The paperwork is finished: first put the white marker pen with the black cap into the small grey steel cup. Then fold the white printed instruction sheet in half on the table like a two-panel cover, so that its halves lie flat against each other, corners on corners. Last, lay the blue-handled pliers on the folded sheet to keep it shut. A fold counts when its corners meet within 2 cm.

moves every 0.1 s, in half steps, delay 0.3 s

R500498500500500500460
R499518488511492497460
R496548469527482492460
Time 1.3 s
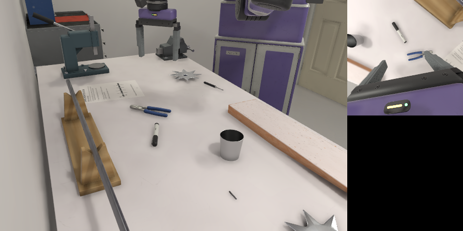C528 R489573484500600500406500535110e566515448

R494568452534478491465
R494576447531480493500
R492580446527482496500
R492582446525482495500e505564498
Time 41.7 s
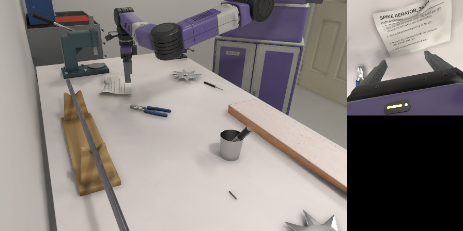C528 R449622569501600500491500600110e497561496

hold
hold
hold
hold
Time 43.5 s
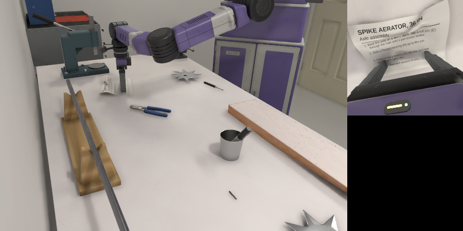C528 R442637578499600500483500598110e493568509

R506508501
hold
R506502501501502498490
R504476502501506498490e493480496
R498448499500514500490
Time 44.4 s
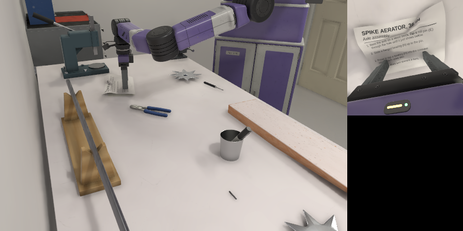C528 R444632578500600500488500599100e492565508

R473496495500568500478e491478509
R474496493500568500500e491476509
R474494493499566502500e493482510
R475494496499566502500e494488511
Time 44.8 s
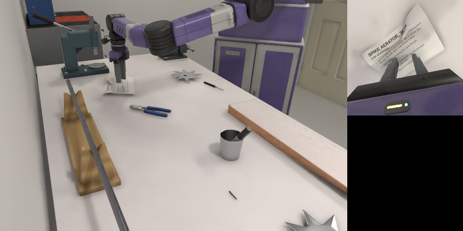C528 R438629577500600500539500592028e490560510

R475496496500568500500e493488512
R476498494500566500500e494490511
R478504495500564500500e496494512
R481508497500560500500e496496512
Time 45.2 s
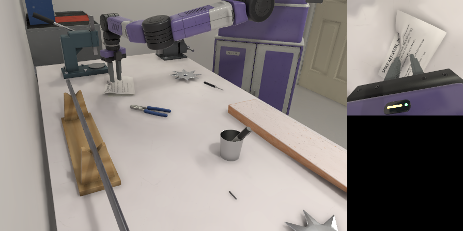C528 R432629576500600500576500566029e489557512

R489504499499536502500e496494507
R498500499499512502500
hold
hold
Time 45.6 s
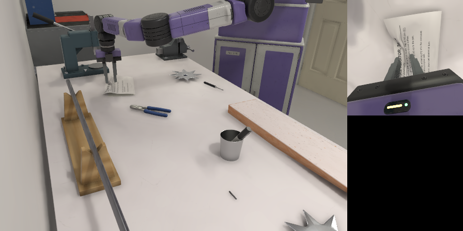C528 R427630575501600500598499522029e487555515

hold
hold
R504516502
R505534503
R505536503501500503500
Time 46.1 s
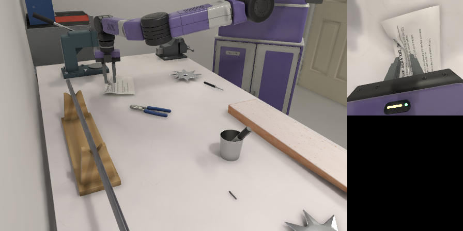C528 R427630575500600500599500517029e487555515

R504524502501500503495
R504512500
R506504501500500500490
R508504502
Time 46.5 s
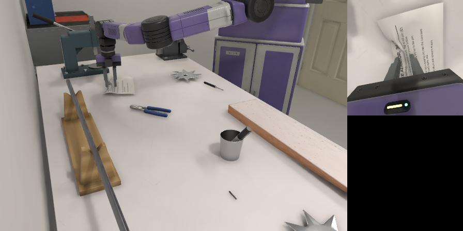C528 R427637575499600500599501517029e488559515

R508504502500500500494
R509504500
R509504500
hold
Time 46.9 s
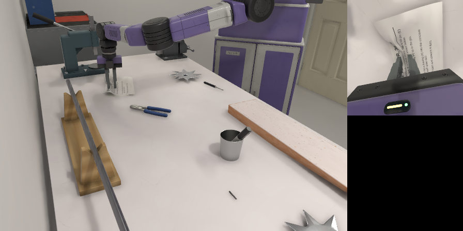C528 R428637575499600500599501517014e488559515

R506504501
hold
hold
R507504499500500500494
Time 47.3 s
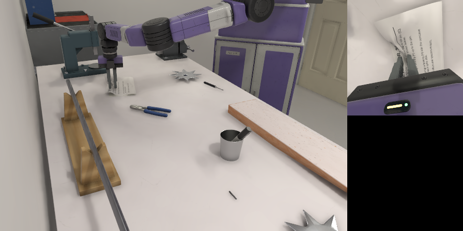C528 R429637576499600500599501517014e488559514

R511504501500500500493
R511504501500500500494
R509506500
hold
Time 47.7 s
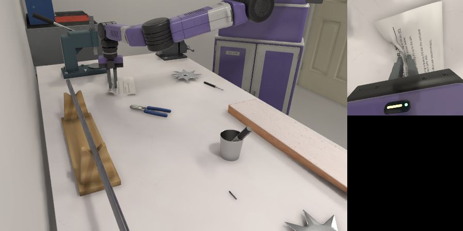C528 R430637576499600500599501517006e488559514

hold
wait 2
R503506499500500491500
R503508499503500486505
R504508500
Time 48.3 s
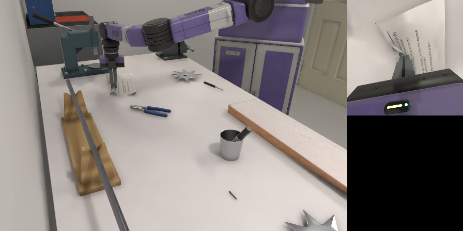C528 R430637576498600500599502517004e489560513

R506508501499500497511
R509508500499500502500
R511508501498500504509
R515508501499500502500
